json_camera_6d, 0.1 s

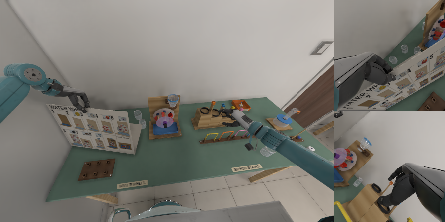R 307 35 612, -38 6 92, -37 -92 -9, 38, tips 15 10 124, 15 83 125, 7 44 74. L -396 -4 539, 14 86 50, -10 51 -85, 0, tips 16 -42 124, 22 -53 125, 7 -54 125. Base. Head -6 46. Camera 1447, 0 -69 -72
{"right": {"position": [0.307, 0.035, 0.612], "rotation": [-0.847, 0.381, -0.370, -0.375, -0.922, -0.093], "gripper": 0.038, "thumb": [0.015, 0.010, 0.124], "index": [0.015, 0.083, 0.125], "middle": [0.007, 0.044, 0.074]}, "left": {"position": [-0.396, -0.004, 0.539], "rotation": [0.984, -0.070, -0.163, -0.105, 0.512, -0.853], "gripper": 0.000, "thumb": [0.016, -0.042, 0.124], "index": [0.022, -0.053, 0.125], "middle": [0.007, -0.054, 0.125]}, "base": [0.000, 0.000, 0.000], "head": [-0.104, 0.803]}

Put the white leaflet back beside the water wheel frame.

{"right": {"position": [0.307, 0.036, 0.612], "rotation": [-0.847, 0.381, -0.370, -0.375, -0.922, -0.093], "gripper": 0.038, "thumb": [0.015, 0.010, 0.124], "index": [0.015, 0.082, 0.125], "middle": [0.007, 0.044, 0.074]}, "left": {"position": [-0.395, 0.000, 0.523], "rotation": [0.984, -0.072, -0.164, -0.106, 0.509, -0.855], "gripper": 0.000, "thumb": [0.021, -0.076, 0.106], "index": [0.019, -0.032, 0.114], "middle": [0.005, -0.041, 0.118]}, "base": [0.000, 0.000, 0.000], "head": [-0.104, 0.803]}
